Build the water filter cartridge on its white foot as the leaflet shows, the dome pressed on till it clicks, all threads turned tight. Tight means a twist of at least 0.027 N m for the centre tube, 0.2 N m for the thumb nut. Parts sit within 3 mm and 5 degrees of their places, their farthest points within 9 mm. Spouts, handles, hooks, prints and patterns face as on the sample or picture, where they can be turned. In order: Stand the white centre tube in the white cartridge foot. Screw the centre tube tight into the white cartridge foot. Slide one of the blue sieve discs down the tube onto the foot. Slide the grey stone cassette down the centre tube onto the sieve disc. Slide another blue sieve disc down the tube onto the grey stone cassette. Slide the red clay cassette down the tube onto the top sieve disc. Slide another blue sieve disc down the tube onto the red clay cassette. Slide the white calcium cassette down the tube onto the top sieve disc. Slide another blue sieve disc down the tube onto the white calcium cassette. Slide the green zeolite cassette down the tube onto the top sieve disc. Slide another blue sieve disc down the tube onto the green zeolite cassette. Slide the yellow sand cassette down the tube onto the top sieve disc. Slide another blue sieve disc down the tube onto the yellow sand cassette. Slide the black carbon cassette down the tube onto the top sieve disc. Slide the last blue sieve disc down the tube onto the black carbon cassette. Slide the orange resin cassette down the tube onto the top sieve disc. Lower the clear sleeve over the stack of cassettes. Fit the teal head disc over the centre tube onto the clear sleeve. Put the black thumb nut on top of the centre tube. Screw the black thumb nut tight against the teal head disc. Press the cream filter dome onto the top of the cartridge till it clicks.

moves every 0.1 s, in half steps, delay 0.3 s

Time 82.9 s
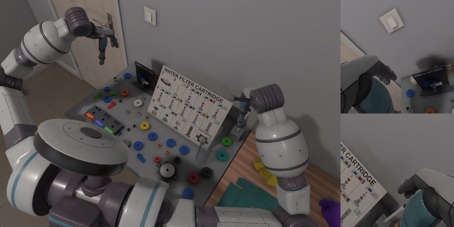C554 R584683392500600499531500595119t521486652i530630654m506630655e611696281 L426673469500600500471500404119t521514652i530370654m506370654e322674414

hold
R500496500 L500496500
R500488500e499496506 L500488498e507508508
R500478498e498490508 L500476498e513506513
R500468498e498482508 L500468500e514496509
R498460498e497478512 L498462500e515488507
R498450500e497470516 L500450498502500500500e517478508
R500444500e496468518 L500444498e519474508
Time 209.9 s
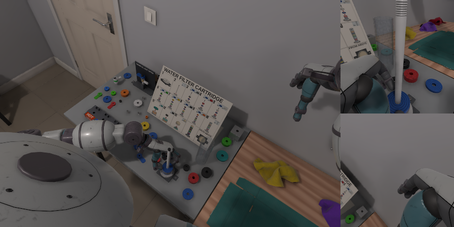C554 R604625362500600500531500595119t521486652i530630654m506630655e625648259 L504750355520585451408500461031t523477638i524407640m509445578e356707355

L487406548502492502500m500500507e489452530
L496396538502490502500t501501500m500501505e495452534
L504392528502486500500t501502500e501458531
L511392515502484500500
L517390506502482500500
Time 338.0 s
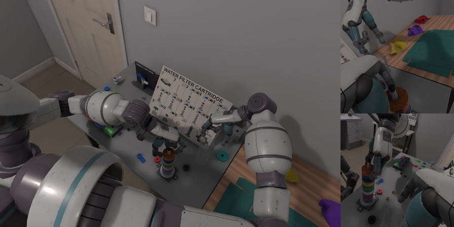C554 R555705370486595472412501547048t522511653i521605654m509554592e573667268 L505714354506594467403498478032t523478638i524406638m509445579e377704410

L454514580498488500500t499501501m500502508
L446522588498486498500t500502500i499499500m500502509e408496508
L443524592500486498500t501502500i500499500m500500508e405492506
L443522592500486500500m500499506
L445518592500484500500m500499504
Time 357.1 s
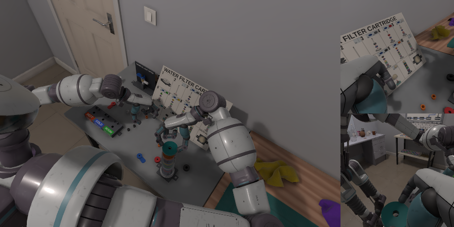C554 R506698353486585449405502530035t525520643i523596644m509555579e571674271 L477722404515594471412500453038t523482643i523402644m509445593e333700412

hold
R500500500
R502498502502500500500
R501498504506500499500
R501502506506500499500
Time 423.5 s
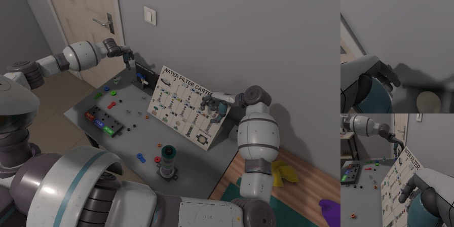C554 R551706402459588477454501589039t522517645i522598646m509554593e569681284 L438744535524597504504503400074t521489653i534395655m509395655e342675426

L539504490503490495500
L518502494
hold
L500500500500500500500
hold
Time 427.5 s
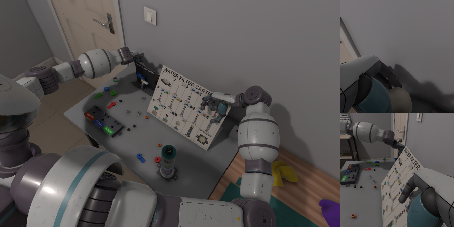C554 R551706402459588478454501589039t522517645i522598646m509554593e569681284 L454746533531594512522505403055t521481653i534406654m509405654e357681425

L534398467497502503500e503456515
L540400460499504506500e505456513
L542408448499506506500e510460512
L544418438497508505500e508466510
L546422430497508503500e507468508
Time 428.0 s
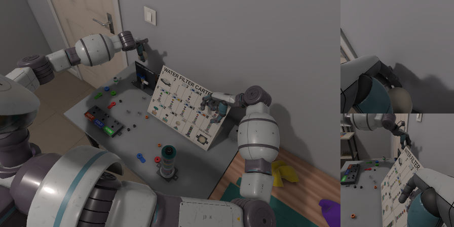C554 R551706402459588478454501589039t522517645i522598646m509554593e569681284 L461718527528595511522505402055t521481653i534406654m509405654e355669429

L544434420499510504500e505476507
L542442413499514504500t502489499i499505500e501480504
L539452406498516502500e497484503
L536460401498516502500e495488503
L533472397498518502500e496496501
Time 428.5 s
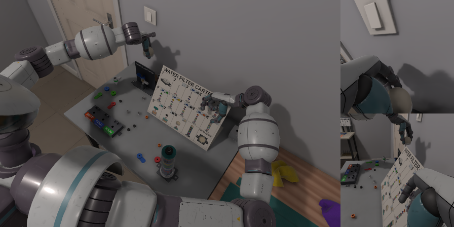C554 R551706402459588478454501589039t522517645i522598646m509554593e569681284 L472698508525596509514505401055t521481653i534406654m509405654e356661431

L531476394498518502500e496498501
L529478394498518500500e496498499
L528486391498520500500e498502500
L526486391498520500500e502502498
L526492389498520502500e506504499
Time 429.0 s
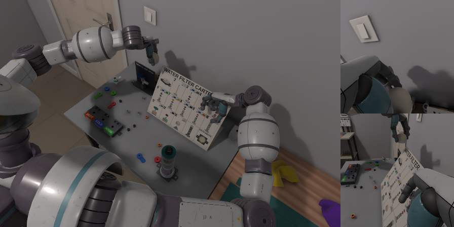C554 R551706402459588478454501589039t522517645i522598646m509554593e569681284 L481689482525597505499505400055t522481653i534406655m509405654e354658432

L526492389498520502500e510504500
L524496389498520502500e515506499
L524496389498520500500e518504500
L526494389498520500500e525502499
L524498389498518502500e531504499
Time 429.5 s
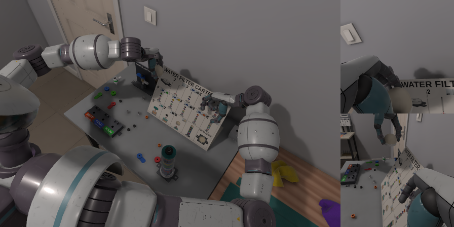C554 R551706402459588478454501589039t522517645i522598646m509554593e569681284 L487686453525597500482505402055t522481653i534406655m509405654e355659432

L524496391500518502500e535504498
L524498391500518502500e539504498
L524498389498518502500t500489499e544504497
L522498390498518502500e546504496
L520498390498516500500e548506494
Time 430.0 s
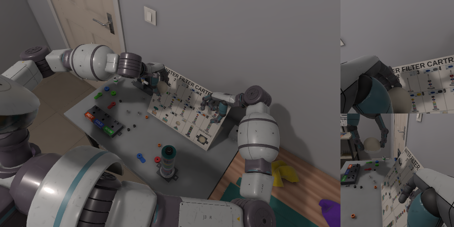C554 R551706402459588478454501589039t522517645i522598646m509554593e569681284 L494684423525597496465505406055t522481653i534406655m509405654e361660432

L520498390498514500500e553508491
L518498389498514498500e556508490
L518498389497514497500e558508488
L516502389497514497500e558514486
L516500391497512495500e562516481
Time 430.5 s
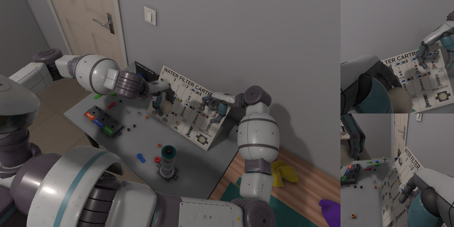C554 R551706402459588478454501589039t522517645i522598646m509554593e569681284 L499684394524597492452505412055t522481653i534406655m509405654e374661430

L514506390495512495500e560520478
L510520398495510495500e554528477
L509534414495508495500e542534476
L507538440497506497500
L503534470
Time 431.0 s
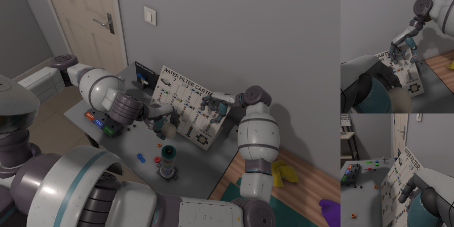C554 R551706402459588477454501589039t522517645i522598646m509554593e569681284 L504685364527595487443505418055t522481653i534406655m509405654e390665426

L500522490498502500500
L500510500
hold
hold
hold
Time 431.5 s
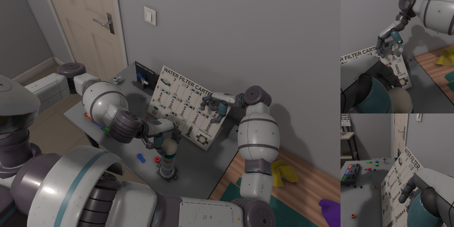C554 R551706402459588478454501589039t522517645i522598646m509554593e569681284 L505693353528595484440504420055t522481653i534406655m509405654e396672422

L500504500t501480497i499510498m499509498
L502508502t502467493i499516497m499515496
L502512502t503462491i498519496m499518495
L500512502t503461490i498520496m499519495
L498512500
L500510500500500498500m500519495
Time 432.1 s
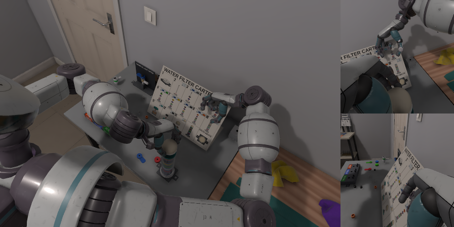C554 R551706402459588478454501589039t522517645i522598646m509554593e569681284 L505694354528595484440504420053t521480653i534407655m509406654e396673421

L500506500
hold
hold
L500504500
L500508500
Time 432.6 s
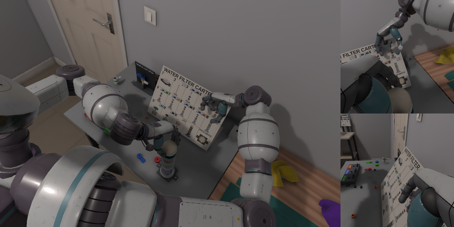C554 R551706402459588478454501589039t522517645i522598646m509554593e569681284 L505697354529594484440505420053t521480653i534407655m509406655e394675421

L500512500e498500502
L500516500e498500502
L502522500e496506499
L502526500
L502530500
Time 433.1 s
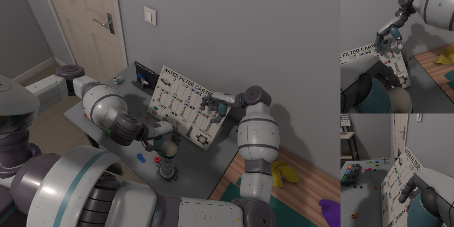C554 R551706402459588478454501589039t522517645i522598646m509554593e569681284 L505698354529594484440505420053t521480653i534407655m509406654e394675421

L502532500
L504534501
hold
hold
L504526499
L504520499
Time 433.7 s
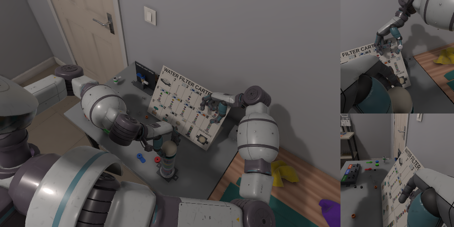C554 R551706401459588478454501589039t522517645i522598646m509554593e569681284 L505698354530594484440505420053t523480653i535407655m509406654e393675421

L504512499
L502506498
L502500498
L502496500
L502494500
hold
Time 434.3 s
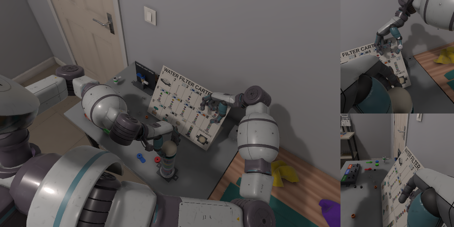C554 R551706402459588478454501589039t522517645i522598646m509554593e569681284 L505698354529594484440505420053t522480653i534407655m509406654e394675421

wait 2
L502498500500500500500t502470494i498515497m500514496
L502500500t501490499i499505499m500505499
L500502500t500501500i500499500m500499500
hold
L500500500i500499500m500499500
Lt500500499i500499500m500499500
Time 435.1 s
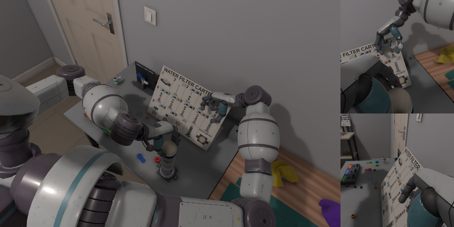C554 R551706402459588478454501589039t522517645i522598646m509554593e569681284 L505698354528595484440504420054t522481653i534407655m509406655e394675421

L500496500t500502500i500497500m500497500
L500492500t500505500i500493500m500493500
L500488502t500508500i500491500m500491500e501486504
L495484505t500506500
L484476517t500502500m500497500
L472468533500502500500
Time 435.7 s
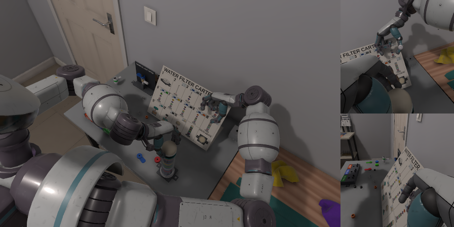C554 R551706402459588478454501589039t522517645i522598646m509554593e569681284 L505697354529594484440505420062t522485653i534402655m509402655e394675421

L462460551
L459452565500502500500e428466529
L458450569e426460529
L460450569502500502500e429462523
L468454561e443470516
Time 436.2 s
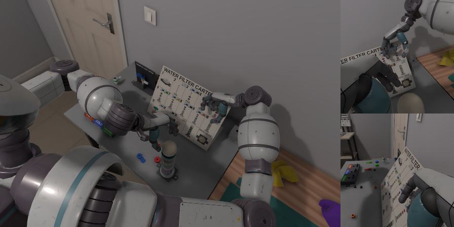C554 R551706402459588478454501589039t522517645i522598646m509554593e569681284 L500689360528594484439505421074t522489653i534396655m509395655e387670425

L477458548500498500500e455476511
L484474533e470486508
L491482521e483490504
L498492510500498500500e493496503
Le500498500
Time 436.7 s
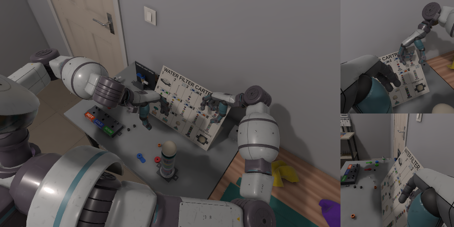C554 R551706402459588478454501589039t522517645i522598646m509554593e569681284 L490677377528595484439505421073t521489653i534396655m509395655e370661431

hold
hold
hold
hold
hold
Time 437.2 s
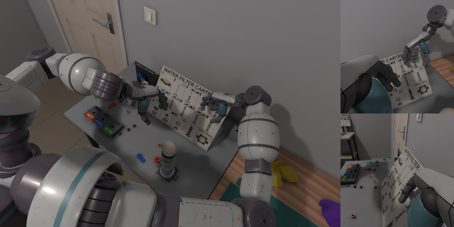C554 R551706402459588478454501589039t522517645i522598646m509554593e569681284 L489674380528595484440505420073t522489653i534396655m509395655e368660431

hold
hold
hold
hold
hold
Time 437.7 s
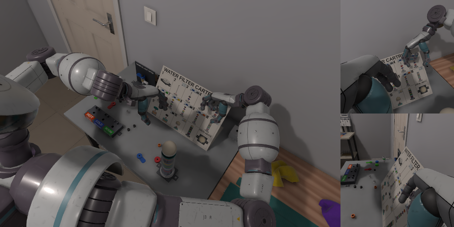C554 R551706402459588478454501589039t522517645i522598646m509554593e569681284 L489674380528595484440505420073t522489653i534396655m509395655e368660431

hold
hold
hold
hold
hold
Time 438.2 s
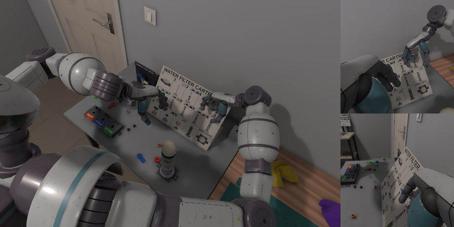C554 R551706402459588478454501589039t522517645i522598646m509554593e569681284 L489674379528595484440505420073t522489653i534396655m509395655e368660431

done
